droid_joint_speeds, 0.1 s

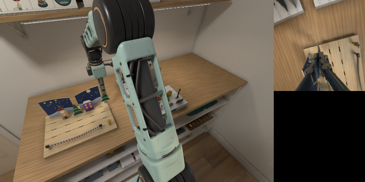R joints -2 28 3 91 -1 61 -85, 552 35 154, 0 0 -100, -100 1 0, 2. Torso joints 344. Base. Head -27 43. Camera -6 98 636, 66 -33 -68, -45 -89 0

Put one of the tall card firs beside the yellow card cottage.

[0.41, -0.11, -0.06, 0.18, 0.03, -0.07, -0.48, 1.00, 0.000, 0.000, 0.000, 0.00, 0.00, 0.00]
